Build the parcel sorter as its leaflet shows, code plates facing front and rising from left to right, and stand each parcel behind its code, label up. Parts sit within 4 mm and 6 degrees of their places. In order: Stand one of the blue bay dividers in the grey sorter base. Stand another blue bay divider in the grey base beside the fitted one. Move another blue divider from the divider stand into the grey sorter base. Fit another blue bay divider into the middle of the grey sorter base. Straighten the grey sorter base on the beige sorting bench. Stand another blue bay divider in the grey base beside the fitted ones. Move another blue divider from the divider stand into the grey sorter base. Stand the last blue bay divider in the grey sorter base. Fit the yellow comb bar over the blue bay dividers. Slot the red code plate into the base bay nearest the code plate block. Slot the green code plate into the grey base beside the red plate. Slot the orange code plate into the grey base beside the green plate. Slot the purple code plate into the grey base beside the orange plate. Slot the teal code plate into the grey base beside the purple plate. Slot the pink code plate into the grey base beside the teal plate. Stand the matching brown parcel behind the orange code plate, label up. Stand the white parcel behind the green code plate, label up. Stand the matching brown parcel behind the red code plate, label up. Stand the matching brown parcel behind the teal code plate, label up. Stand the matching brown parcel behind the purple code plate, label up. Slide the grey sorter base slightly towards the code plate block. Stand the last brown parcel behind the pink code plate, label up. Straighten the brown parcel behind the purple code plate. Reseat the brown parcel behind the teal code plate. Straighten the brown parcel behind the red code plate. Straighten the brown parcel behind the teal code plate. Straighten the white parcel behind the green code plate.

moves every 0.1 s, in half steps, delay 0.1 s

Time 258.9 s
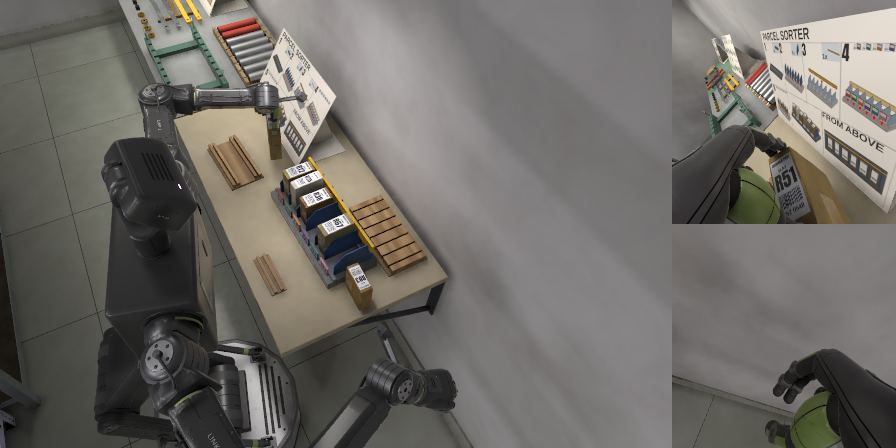C553 R553764336501600500597499522026t515526625i524567625m506567625r490540566l478539559e478716272 L455770554499600505509505400094t515508624i524398626m506399626r491460559l479460553e382729518

L530396441500540500500r499499498l500499499
L539412428500542500500
L544434411500544500500
L551462399498544501500r500498499l500499499
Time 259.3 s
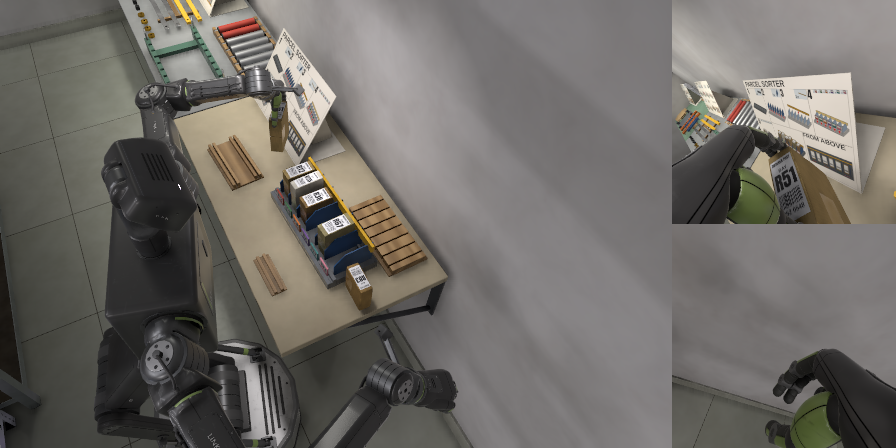C553 R553764336501600500597499522026t515526625i524567625m506567625r490540566l478539559e478716272 L464751538501600506476506403094t515508624i524398626m506399626r490459557l479459552e385728519

L554486394498542501500
L555496392500542500500
L553498392499540498500
L555502390498540499500
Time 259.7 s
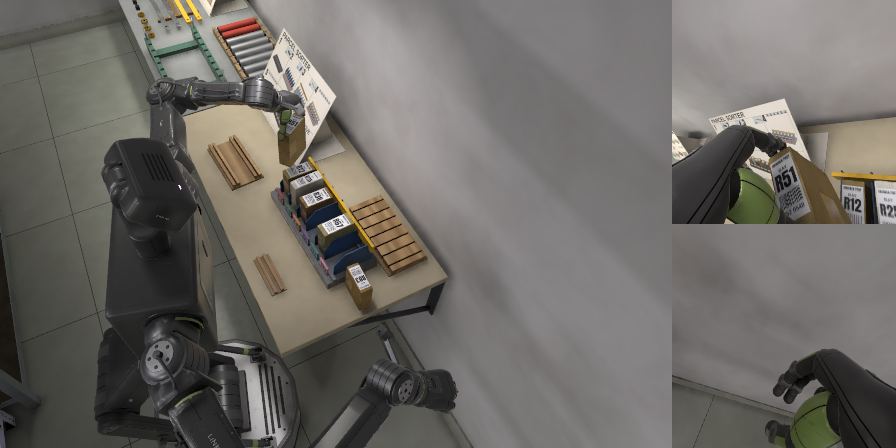C553 R553764336501600500597499522026t515526625i524567625m506567625r490540566l478539559e478716272 L474749518502600506450506414094t515508624i524398626m506399626r490458556l478459551e394725521

L553506392498540501500
L552518395498540501500e564478504
L551528397498540499500e565476499
L546532405499538498500
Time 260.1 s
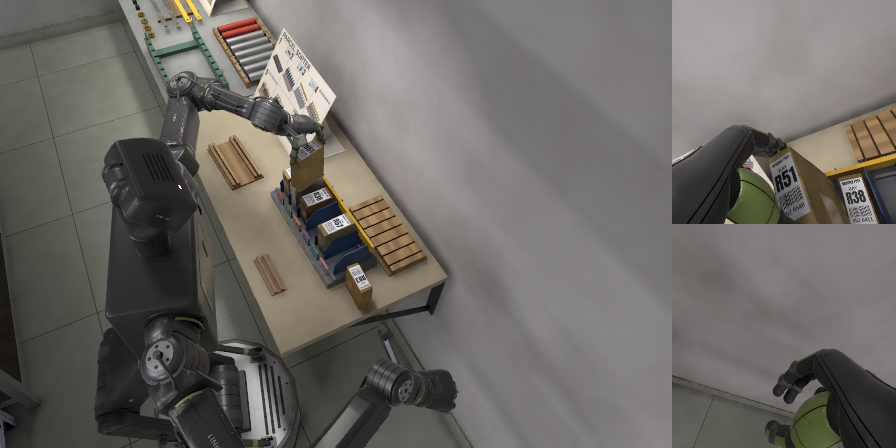C553 R553764336501600500597499522026t515526625i524567625m506567625r490540566l478539559e478716272 L487753494503600504426505433094t515508624i524398626m506399626r490458556l478459551e409720522

L538534418499534498500
L525534444498522501500
L511530474498510501500
L502516491499504498500
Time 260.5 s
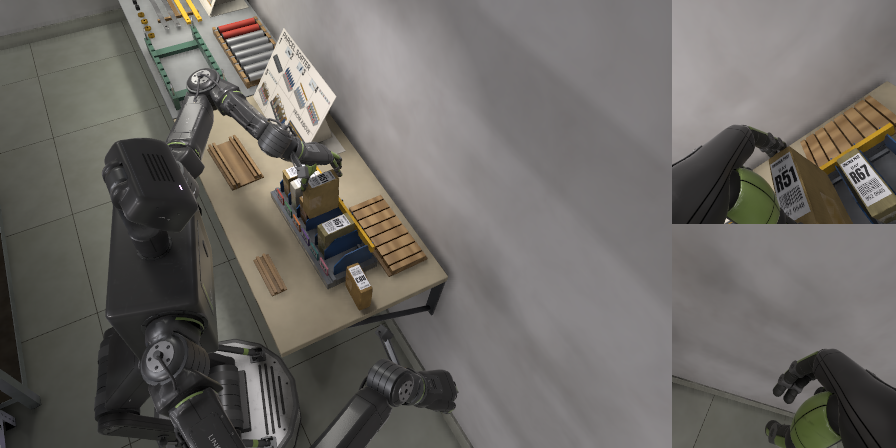C553 R553765336501600500597499522026t515526625i524567625m506567625r490540566l478539559e477716272 L495762479504600503413505450094t515508624i524398626m506399626r490458556l478459551e419719521

L498504499
hold
hold
hold
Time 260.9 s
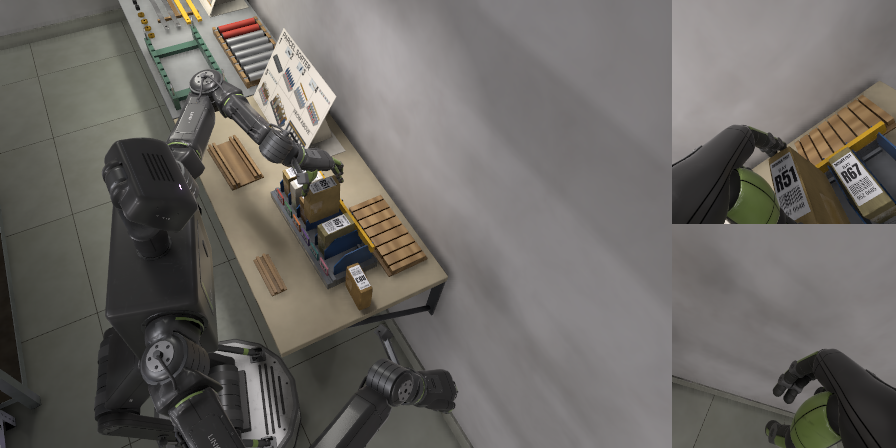C553 R553764336502600500597498522026t515526625i524567625m506567625r490540566l478539559e477716272 L495762478505600503413505451094t515508624i524398626m506399626r490458556l478459551e419720521

hold
L499496502
hold
hold
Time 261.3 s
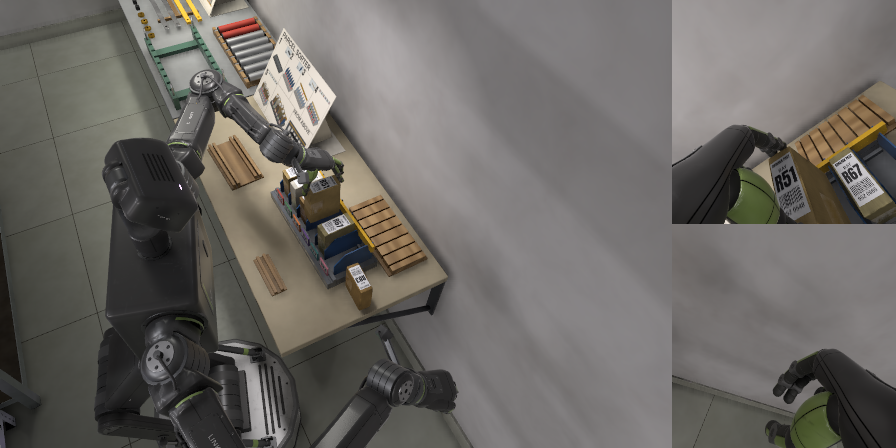C553 R553764336501600500597499522026t515526625i524567625m506567625r490540566l478539559e477716272 L495762479505600503413505451094t515508624i524398626m506399626r490458556l478459551e419720522

hold
L497514505499498498500
L497532509496498495500
L498548507
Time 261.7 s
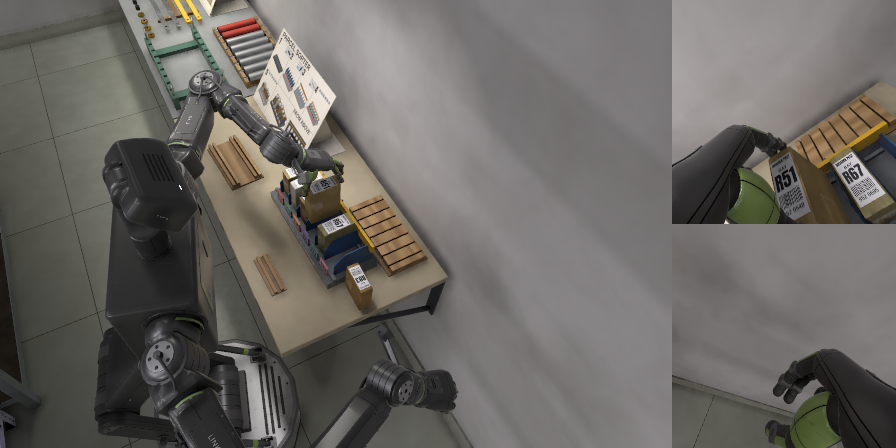C553 R553765336501600500597499522026t515526625i524567625m506567625r490540566l478539559e477716272 L495766480506600502414506450094t515508624i524398626m506399626r490458556l478459551e417721522

L499560502
L504564499
L506562500
L504550501
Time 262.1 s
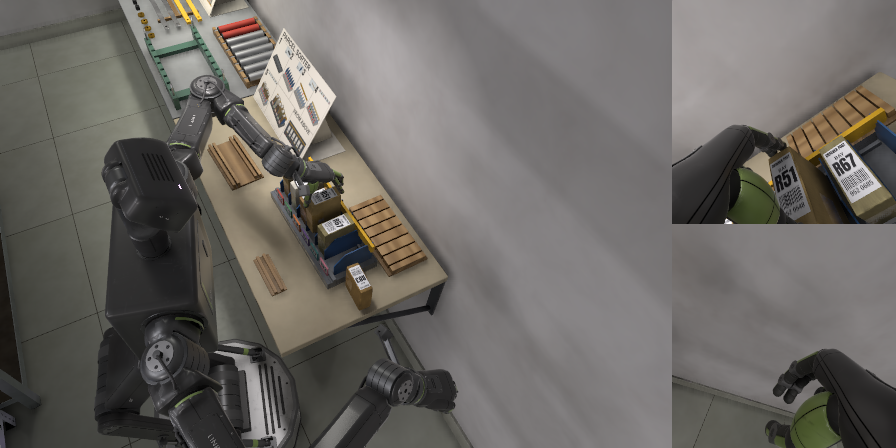C553 R553764336501600500597499522026t515526625i524567625m506567625r490540566l478539559e478716272 L496782480506600501414506450094t515508624i524398626m506399626r490458556l478459551e418726522

L502534501
L500516500
hold
hold
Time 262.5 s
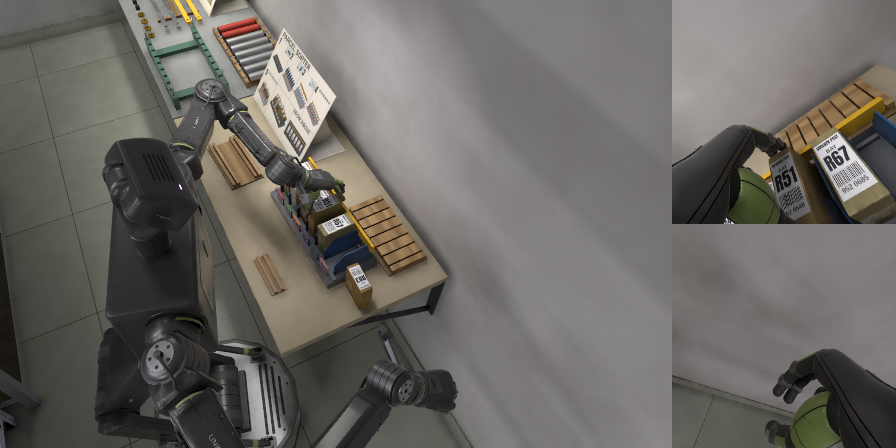C553 R553764336501600500597498522026t515526625i524567625m506567625r490540566l478539559e477716272 L497785481507600502414507449094t515508624i524398626m506399626r490458556l478459551e419727522

hold
L501502502
L501508504499500498500
L499508504
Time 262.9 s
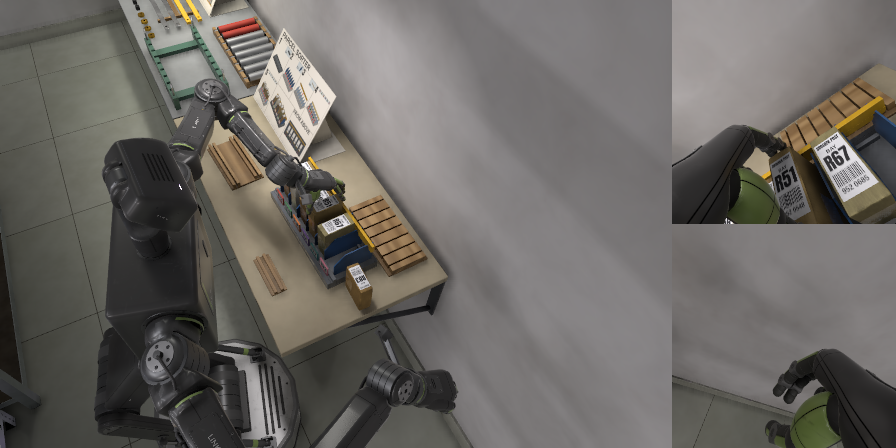C553 R553764336501600500597498522026t515526625i524567625m506567625r490540566l478539559e477716272 L497787481507600501414507450094t515508624i524398626m506399626r490458556l478459551e419728522

L499506502
L498504501
L498502499
hold
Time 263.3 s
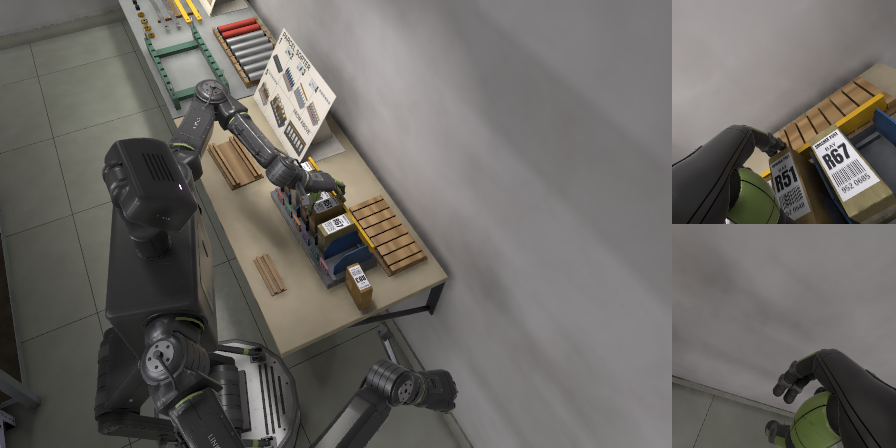C553 R553764336501600500597498522026t515526625i524567625m506567625r490540566l478539559e477716272 L497788481508600501414507449094t515508624i524398626m506399626r490458556l478459551e419728522

hold
hold
Lt498509497i501494498m500493499r500502501l501501502
Lt497511496
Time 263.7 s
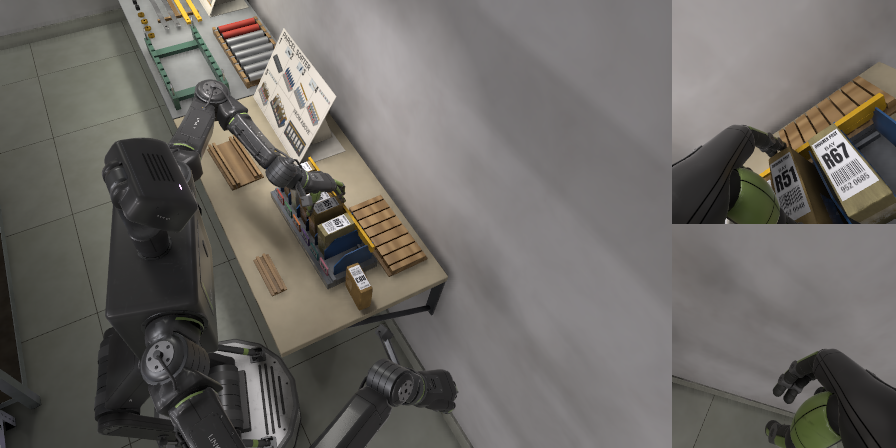C553 R553764336501600500597498522026t515526625i524567625m506567625r490540566l478539559e477716272 L497788481508600501414507449096t514511623i524396625m506396625r490459557l479459552e419728522

Lt497512495i501494498m501493499
Li499494498m500495500r500502501l501501501
L498500501t500501500i498496499m498497500
Lt501496502i498498499l501501501
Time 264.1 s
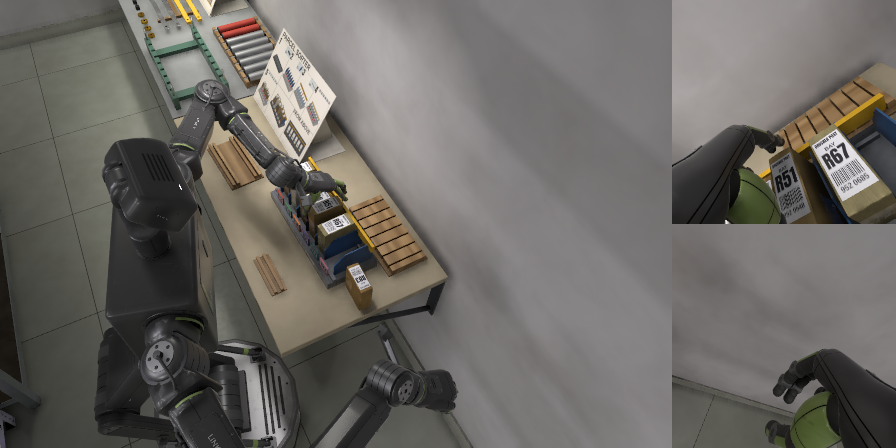C553 R553764336501600500597498522026t515526625i524567625m506567625r490540566l478539559e477716272 L497788481508600501414507449096t512520620i523390623m505390625r491461558l479460553e419728522

Li498499500m498500500r500501500l501501501
Lt500497501i499501500l501501501
Li499501500l501501501
hold
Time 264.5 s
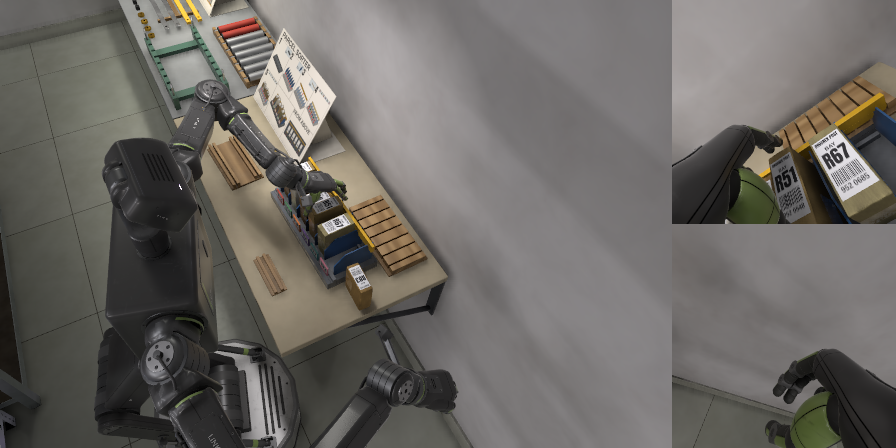C553 R553764336501600500597498522026t515526625i524567625m506567625r490540566l478539559e477716272 L497788481508600501414507449096t512516621i522394624m504390625r491462559l480462554e419728522

Li500497499
Li500497499
L498494499i500497499
L499472498i500498499e502486501
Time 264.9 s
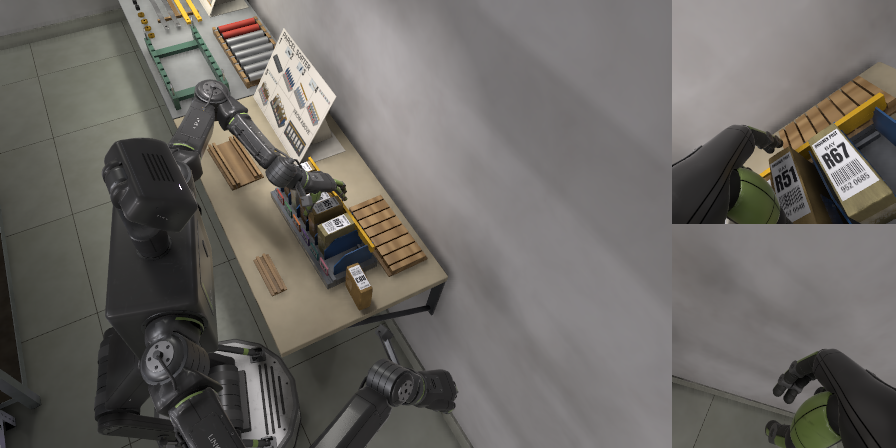C553 R553764336501600500597499522026t515526625i524567625m506567625r490540566l478539559e478716272 L497787481507600501414507449096t512516621i522391623m504390625r491462559l480462554e419728522

L501454498501500502500
L499466498
Li500497499
Li500497499
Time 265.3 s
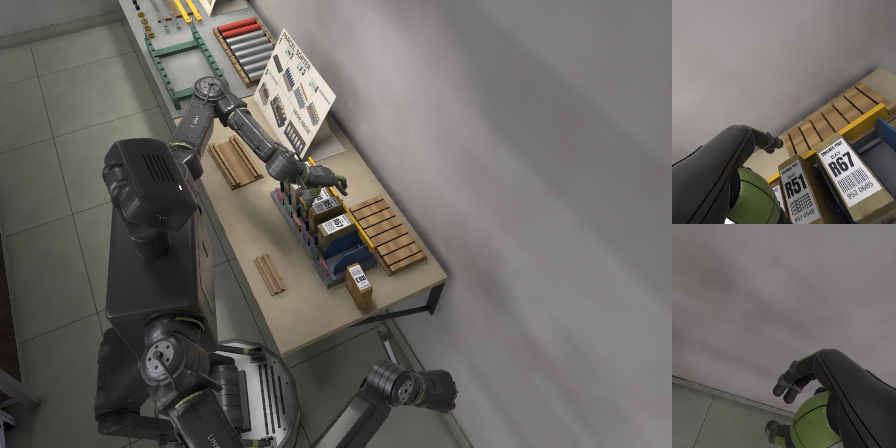C553 R553764336501600500597498522026t515526625i524567625m506567625r490540566l478539559e477716272 L497781481507600501414506449096t512516621i521392623m504390625r491462559l480462554e419725522

L498498501
L503498495499502502500t503490503i502508502m502510500r499498507l499499506
L530502468502514520500t503483503i502516503m502516501
L560506436503526539500i502516502
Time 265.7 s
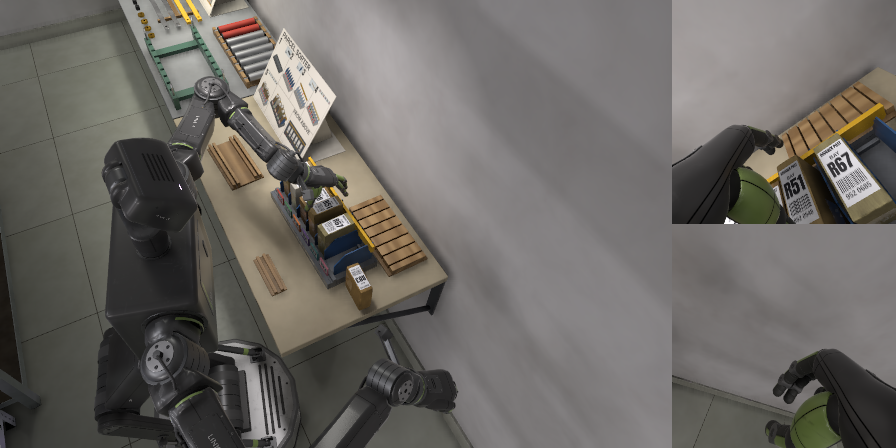C553 R553764336502600500597498522026t515526625i524567625m506567625r490540566l478539559e478716272 L500782478500600501412501453093t514508624i523399625m506399625r490461564l479461559e425725521

L579512416507532550500t501489501i501513500m501512500r500499502
L582520411510534553500i500511500m500511500e666478414
L581522407512536553500i500512500m500512500
L574520407513536550500t499498498i500512500m500512500
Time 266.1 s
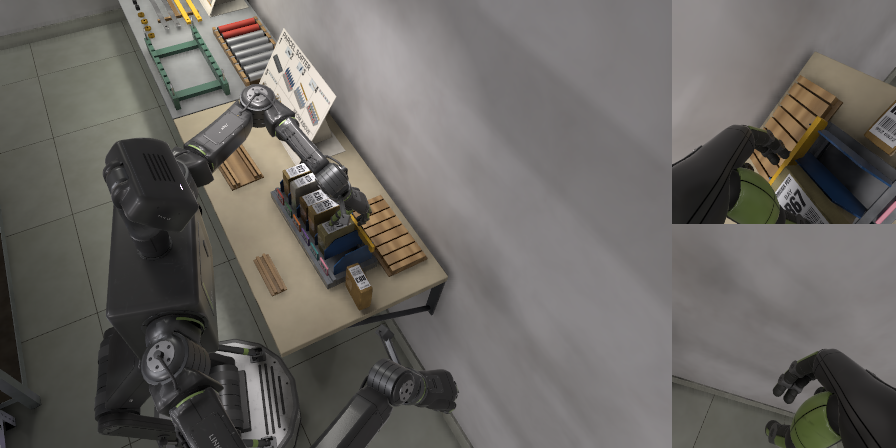C553 R554765336501600500597499522026t515526625i524567625m506567625r490540566l478539559e478716272 L519786457458590515410461479064t515496625i524418625m506416626r490460566l478461560e460721503

L568522413514532546500t499492499i500512500m500512500
L560520423515528542500t500490500i500512500m500512500
L541526448510520526500t500489500i500512500m500512500
L520530475505510511500t500489500i500511500m500513500
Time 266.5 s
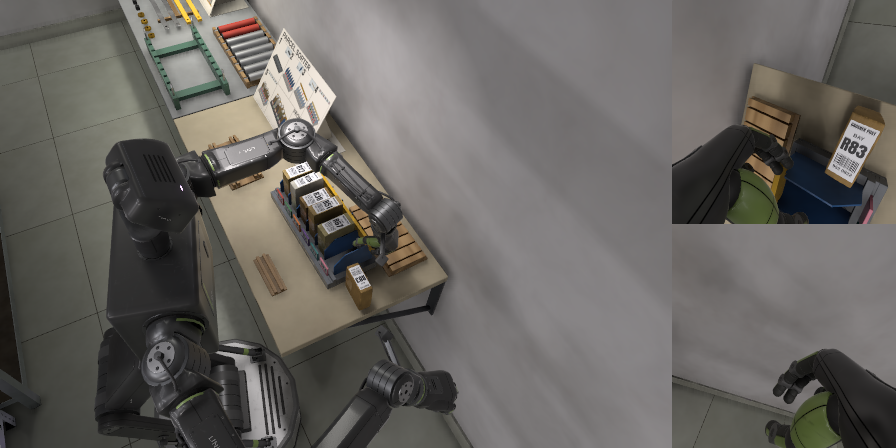C553 R554765336501600501597499522026t515526625i524567625m506567625r490540566l478539559e477716272 L529792442440574531421439491037t515485625i524433626m506432626r490460566l479461560e481725475

L503522497503504503500t500489500i500506500m500506500
L499506502t500489500i500504500m500505500
Lt500488500
Lt500498499i500503499m500503499l500500499
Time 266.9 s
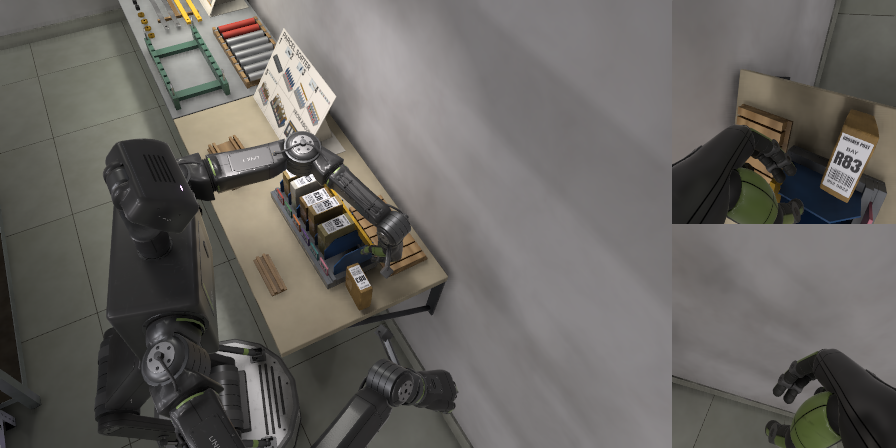C553 R553764336502600500597498522026t515526625i524567625m506567625r490540566l478539559e477716272 L530793442439573532422439491017t515471625i524439626m506438626r490460566l478461560e482727472

L498500501t500496500i500501500m500501500
L496516501t500496499i500502499m500502499
L497536503498500501500t500497500i500499500m500499500l501500500
L497550505t500498500m500499500e502522491
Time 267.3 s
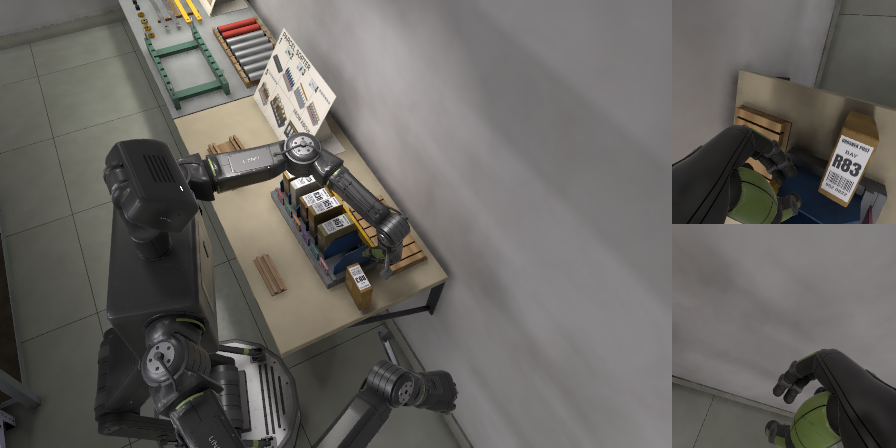C553 R553765336501600501597498522026t515526625i524567625m506567625r490540566l478539559e477716272 L530799442439573531422438491014t515468624i524440625m506439625r490460566l479461559e482729472

L497556503498500499500
L496554501
L496556501
L496554501
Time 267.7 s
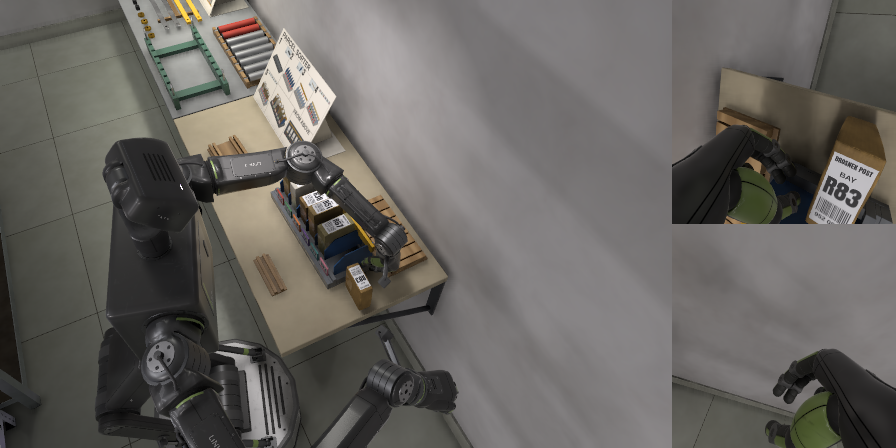C553 R553765336501600500597499522026t515526625i524567625m506567625r490540566l478539559e477716272 L530810443439573531422439491014t515468624i524439625m506439625r490460566l479461559e482736470

L497554503
L495546506
L492536509
L489520514
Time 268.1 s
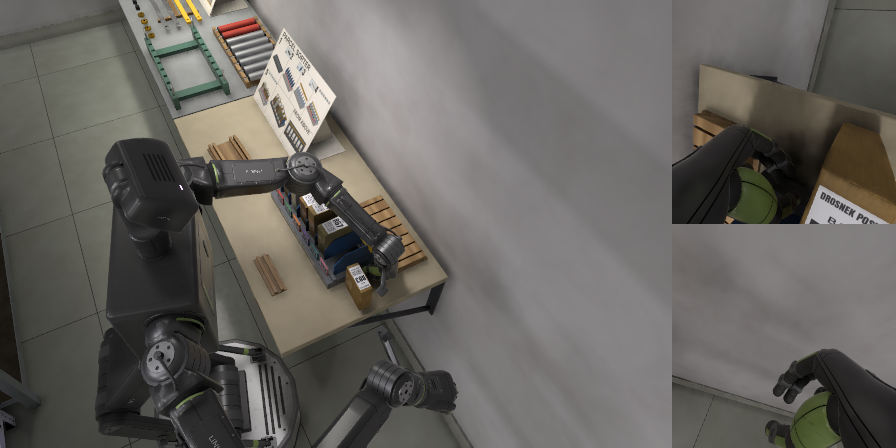C553 R553765336501600501597498522026t515526625i524567625m506567625r490540566l478539559e477716272 L529822444439573531422439491014t515468624i524439625m506439625r490460566l479461559e482742468

L488504516
L488498516
L487498519
L485500521t497503501
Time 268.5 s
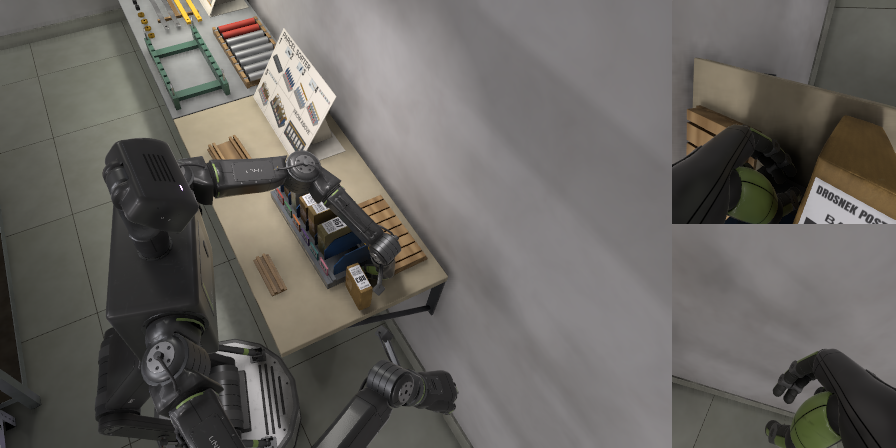C553 R553765336501600501597498522026t515526625i524567625m506567625r490540566l478539559e477716272 L528822445440574531421439492011t518464623i524439625m507438625r490460566l479461559e481742472

L485500525t496505501
L481500529t495506501e496494516
L480502531t494507501m499502500
L479504534t493509502
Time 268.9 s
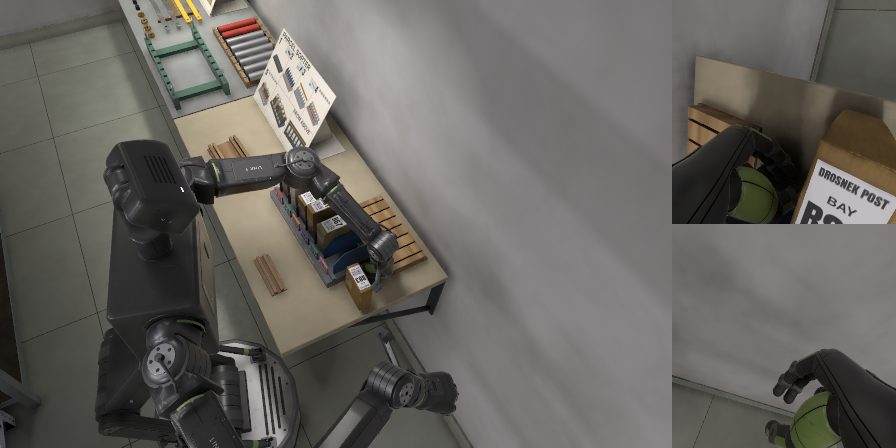C553 R554765335501600501598499522026t515526625i524567625m506567625r490540566l478539559e477716272 L527821447441575530420440493010t519463623i524439625m507436625r490460566l479461559e480741475

L477504536t493508502m499501500
L479504534t496501500i499502499m499504499r500500499l500500499
Lt497495499i499504499m499506498r500500497l500500497
Lt497493497i499506498m498509497
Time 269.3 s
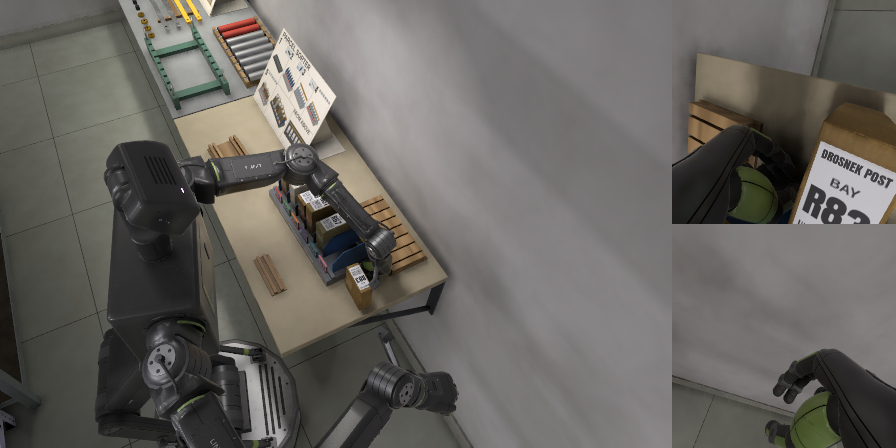C553 R553765336501600501597498522026t515526625i524567625m506567625r490540566l478539559e477716272 L526821448441575530420440493006t519459622i523442624m508435625r490460564l479461558e479740477

Lm498509498r500500497l501500497
Lr500500497l501499498
L491502511t500499500i500501500r500500497l501499498
L498502499t500499500r500500497l500500498
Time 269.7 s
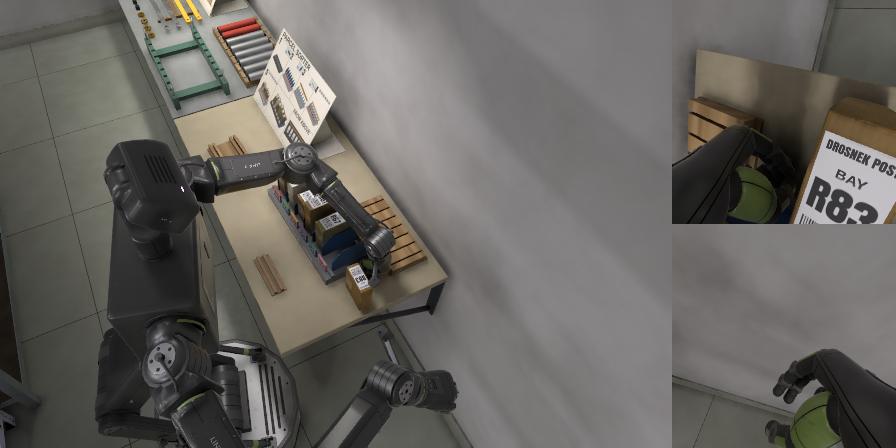C553 R554765336501600501597498522026t515526625i524567625m506567625r490540566l478539559e477716272 L526821449441575531420440493001t516456620i523444623m507436625r490460561l479460555e479740477

L505498488r500500497l500500498
L509490481t499512504i501495502m500500501r500500503l500501502
L507466483l500501503
L503440491t499510503
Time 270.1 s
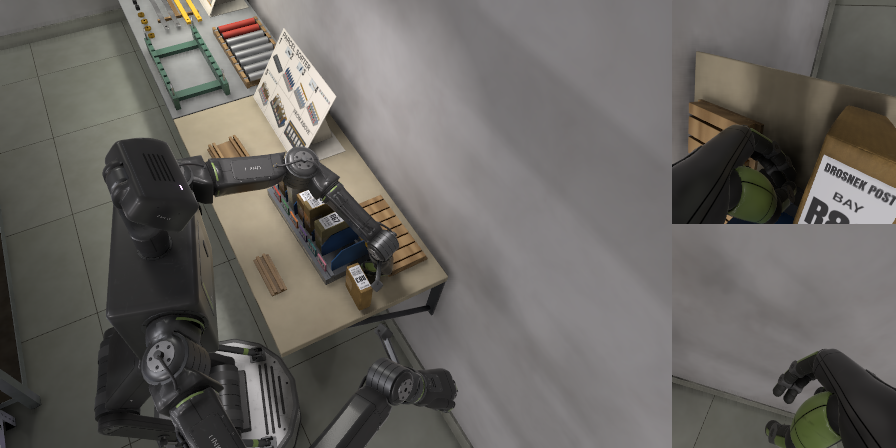C553 R553765336501600500597498522026t515526625i524567625m506567625r490540566l478539559e477716272 L527817446440573531421439491011t516466624i524440625m506439625r490460563l479461556e480740473

L500438500r500500502l500500502
L497466503i500499500r500500502l500500502
Lr500500502
L498498501l500500502
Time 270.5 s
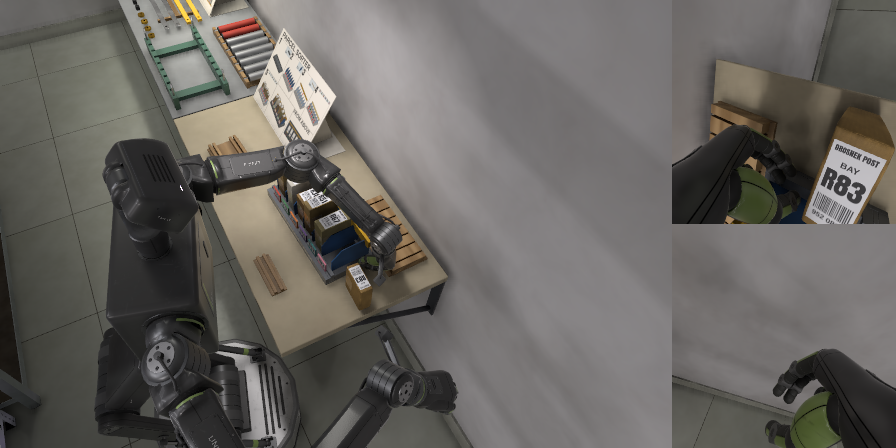C553 R553764336501600500597498522026t515526625i524567625m506567625r490540566l478539559e477716272 L527811446440574531421439491014t515467624i524439625m506439625r490460565l478461558e481736474

L498492501r500500501
L496470501
L497446503
L497428503
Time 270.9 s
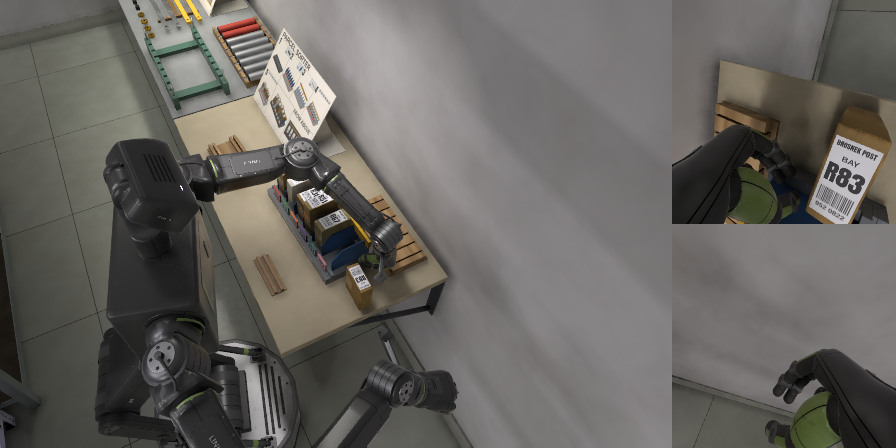C553 R553765336501600501597499522026t515526625i524567625m506567625r490540566l478539559e477716272 L527803446440574531421439492014t515468624i524439625m506438625r490460566l478461559e480733476

L497422503
L499432502
L499450502
R498498501 L499474502
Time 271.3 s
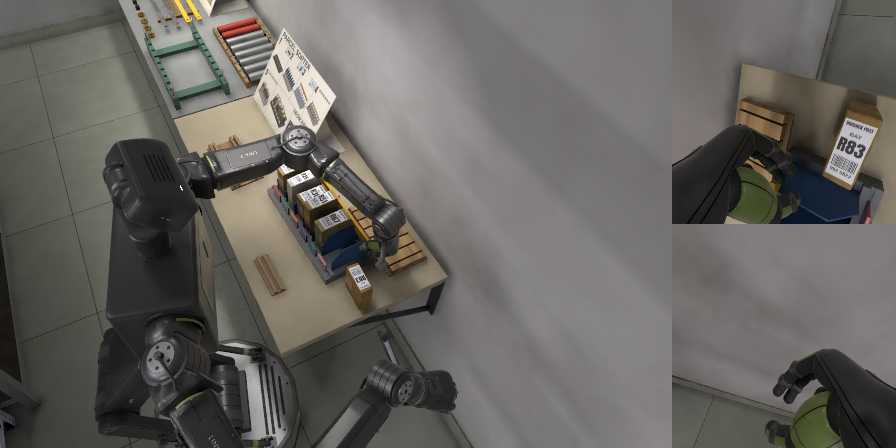C553 R553764336501600501597498522026t515526625i524567625m506567625r490540566l478539559e477716272 L527790446440574531421439492014t515468624i524439625m506438625r490460566l478461559e480726478

hold
L496498501
hold
L498498501499502498500t500507500i500493500m500493500e502494499
L495496497496506495500t500519500i500481500m500481500e497492505
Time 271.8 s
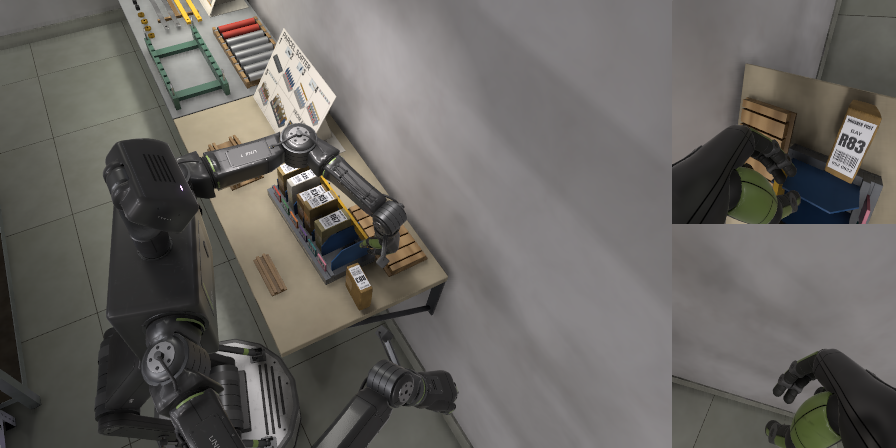C553 R553765336501600501597499522026t515526625i524567625m506567625r490540566l478539559e477716272 L527790446440574531421439492014t515468624i524438625m506438625r490460566l478461559e480725478

L494496493495514491500t500530500i500471500m500471500
L491496490492520488500t500533499i500466499m500467500
L490492488490522486500t500527498m500473499
L487494485489526484500t500516498
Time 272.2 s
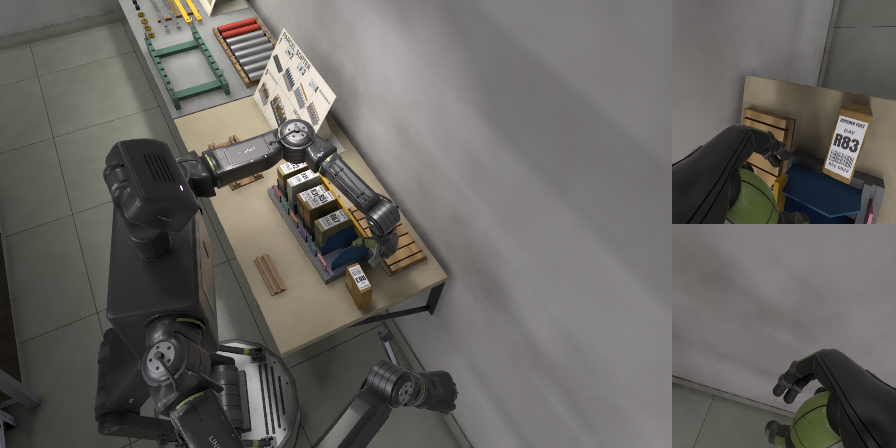C553 R553765336501600501597498522026t515526625i524567625m506567625r490540566l478539559e477716272 L527789444449579534417445504083t515501625i524403626m507404626r490460566l478461559e477724483

L488492483488530483500i500495499
L488492483484532482500
L487492483482532482500i500498500
L485494484481532485500
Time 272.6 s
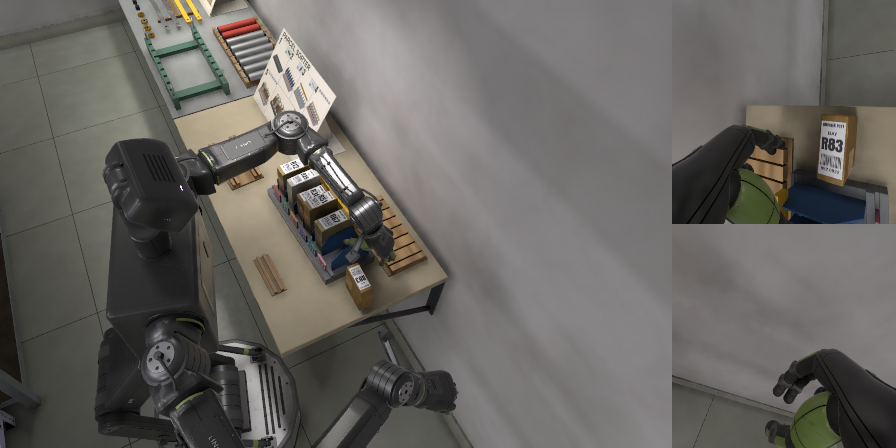C553 R553765336501600501597498522026t515526625i524567625m506567625r490540566l478539559e477716272 L525788440469588535414458529096t515512623i524395624m507394625r490460566l478461559e472725491

L487492485481532485500
L487494485479534487500e472506533
L487494485478534488500
L489494484478534490500
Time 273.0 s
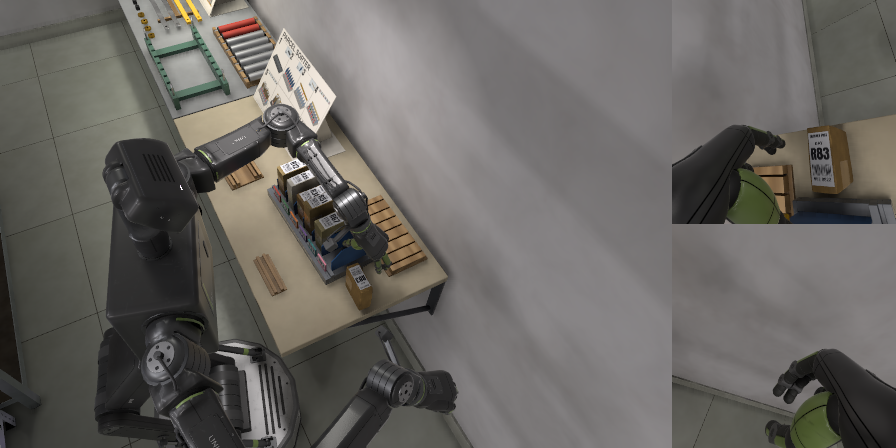C553 R553765336501600501597499522026t515526625i524567625m506567625r490540566l478539559e477716272 L524787436490596525422476558096t515512623i524394624m507394625r490460566l478461559e465726498

L490494486476532490500
L488494487475532493500
L488494487477532494500
L490496488478530496500
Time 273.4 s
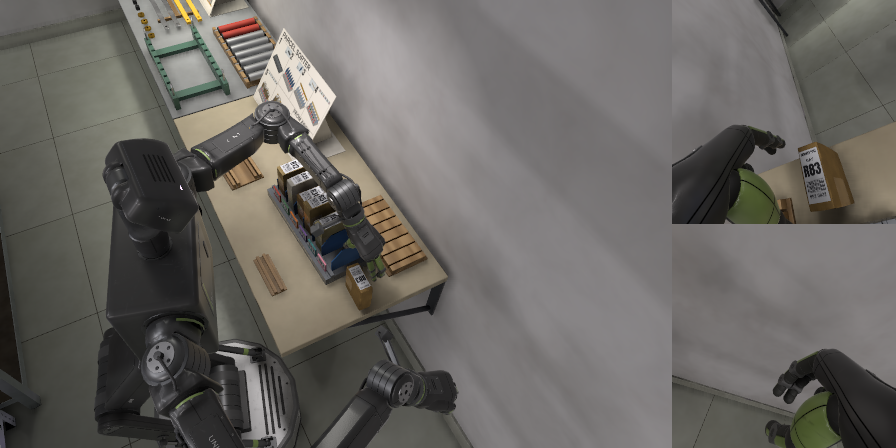C553 R553765336501600501597498522026t515526625i524567625m506567625r490540566l478539559e477716272 L522786432499599511436491577096t515512623i524394624m507394625r490460566l478461559e459731504

L493496490480528498500
L493502492485522498500
L496508493487516498500
L496514495491512498500
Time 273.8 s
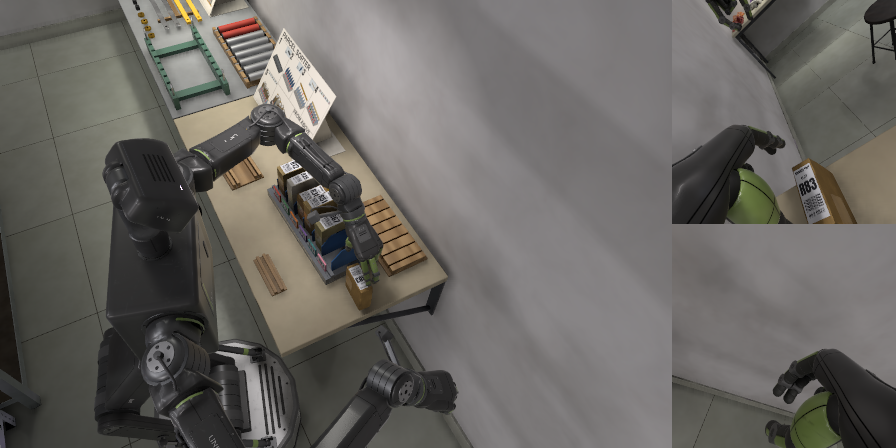C553 R553765336501600501597498522026t515526625i524567625m506567625r490540566l478539559e477716272 L521787429503600496453504588096t515512623i524394624m507394625r490460566l478461559e457735505

L495516497496506499500
L496510499
hold
L498498501
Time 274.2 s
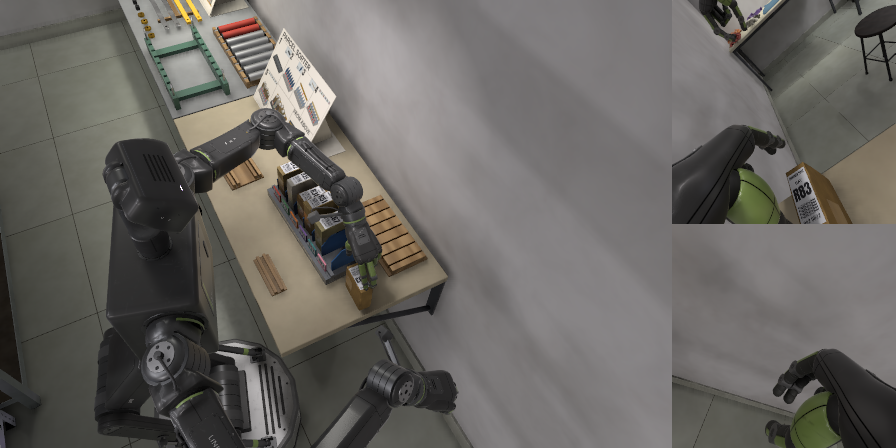C553 R553765336501600500597499522026t515526625i524567625m506567625r490540566l478539559e477716272 L521789429503600494456506589096t515512623i524394624m507394625r490460566l478461559e457738505

hold
L498498501500502500500
hold
hold
hold
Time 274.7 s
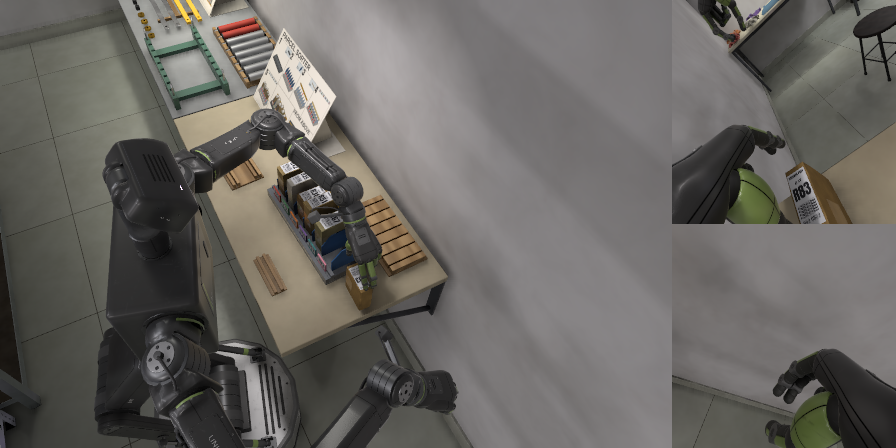C553 R553765336501600500597498522026t515526625i524567625m506567625r490540566l478539559e477716272 L521789429503600494456506590096t515512623i524394624m506393625r490460566l478461559e457738505

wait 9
Lt500505499i498495498m497497500r499500497l500500497
hold
Li498495498m498497500r500500497
Lm500497500r500501498l501501498
Lr500501498
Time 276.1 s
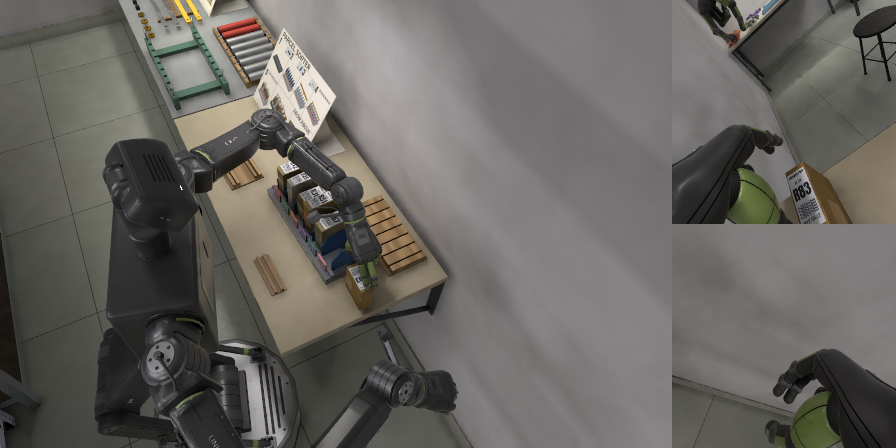C553 R553765336501600500597498522026t515526625i524567625m506567625r490540566l478539559e477716272 L521789429503600494456506590096t515517621i522389622m504389625r490461562l479461556e457738505

Lr500501498
Lr500501498l501501499
Lr500501498
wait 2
L499514502r500500499
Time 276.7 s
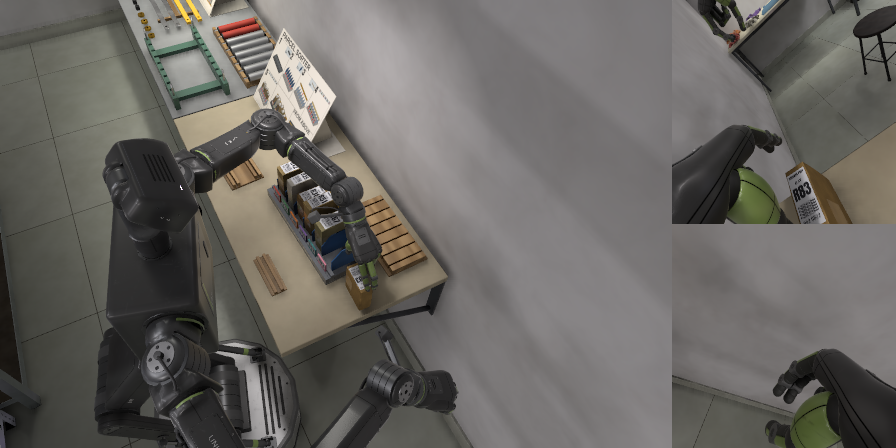C553 R553765336501600500597498522026t515526625i524567625m506567625r490540566l478539559e477716272 L521790429503600494456506590096t515517621i522389622m504388625r490462560l479462554e457738505

L502530506
L502540506498502501500
L499542504
L499536502e506512492
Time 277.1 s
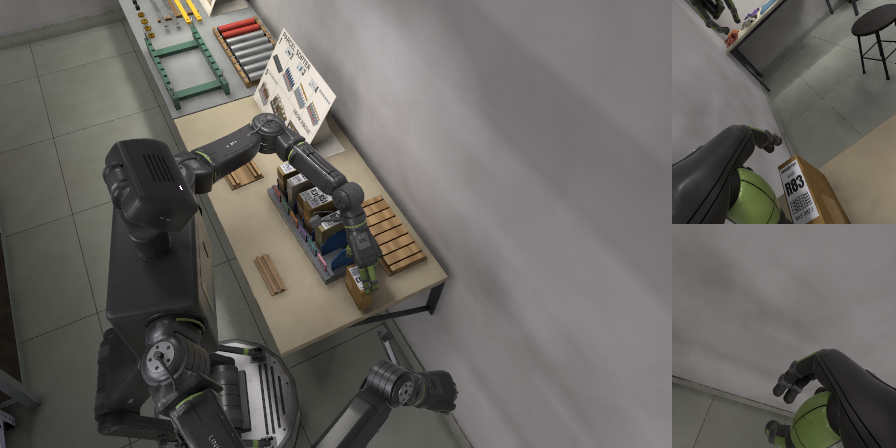C553 R553765336501600500597499522026t515526625i524567625m506567625r490540566l478539559e477716272 L522799429502600494457507590096t515517621i522389622m504388625r490462559l479463554e457742504

L498528501
L498514499
L496504501
hold
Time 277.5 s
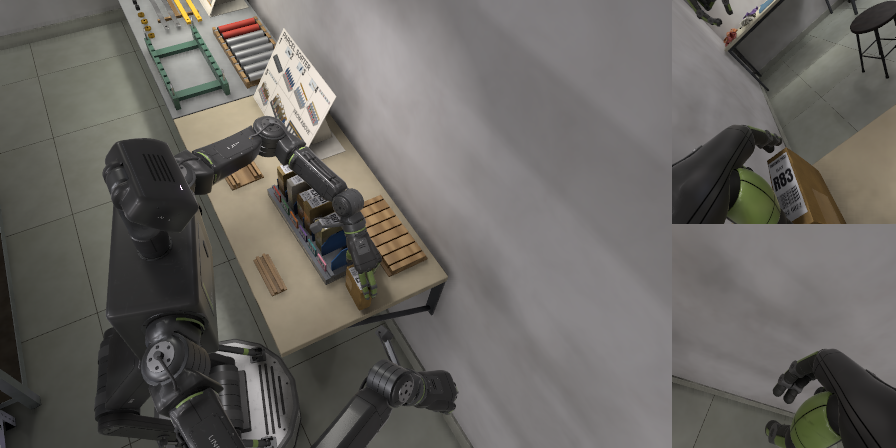C553 R553765336501600500597498522026t515526625i524567625m506567625r490540566l478539559e477716272 L522802429503600494457507590096t515517621i522389622m504388625r490462559l479463554e457743503

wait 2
L498498501
Lt500491503i502510503m502510500r500497507l500498505
hold
Li502510502l500499504
Lt500493501i501508501m501506500
